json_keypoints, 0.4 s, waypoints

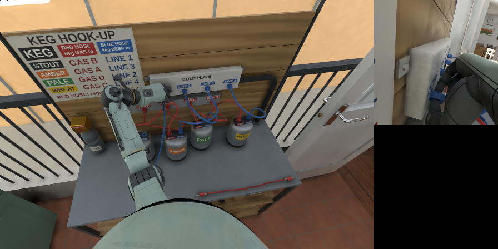R 764 55 357, 51 -27 -82, 5 -94 34, 5, tips 22 38 129, 25 72 129, 8 52 82, -13 50 73. Base. Camera 106 -6 946, 63 -5 -78, -9 -100 0
{"arm": {"points": [703.1, 87.5, 455.6, 763.4, 67.2, 353.1, 764.6, 43.7, 361.5], "thumb": [22.0, 38.1, 129.3], "index": [24.9, 72.1, 129.3], "middle": [8.2, 52.3, 82.4], "ring": [-13.4, 49.8, 73.1]}, "base": [0.0, 0.0, 0.000]}

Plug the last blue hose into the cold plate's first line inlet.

{"arm": {"points": [701.9, 87.5, 455.3, 761.9, 71.8, 351.2, 763.7, 39.1, 362.9], "thumb": [21.8, 32.7, 128.8], "index": [23.0, 81.2, 130.9], "middle": [7.2, 52.0, 91.2], "ring": [-13.5, 48.3, 82.5]}, "base": [0.4, 0.0, 0.000]}
